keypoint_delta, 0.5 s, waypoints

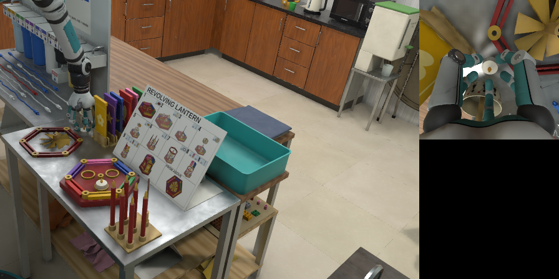R -394 874 1487, 7 100 -6, -67 9 73, 49, tips 0 -33 146, 31 -10 146, 19 26 146, -19 26 146, -31 -10 146. Base. Camera 1715, 7 50 86, 99 -14 0

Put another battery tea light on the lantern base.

R500515500489502511511499488t500509500i493502500m495493500r505493500l507503500 B500500500
